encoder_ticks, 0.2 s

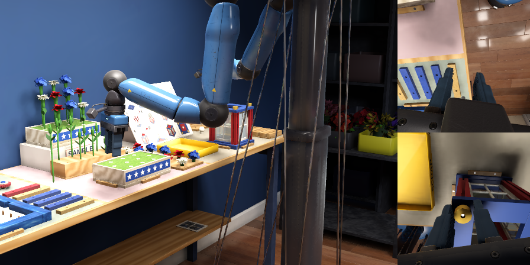R joints 31 34 68 0 -102 137, 552 -501 1036, 0 0 -100, 21 -98 0, 31. L joints 26 -2 115 0 -109 -135, 388 365 1009, 5 3 -100, -94 33 -4, 33. Torso joints 845. Base. Camera -768 1613 1425, 54 -82 -21, -83 -55 0
2403,2434,2826,2048,885,3603,31,2343,2020,3355,2047,807,508,33,845,0,0,2048

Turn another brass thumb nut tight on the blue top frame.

2402,2432,2829,2048,883,3593,37,2343,2019,3356,2047,808,508,33,845,0,0,2048
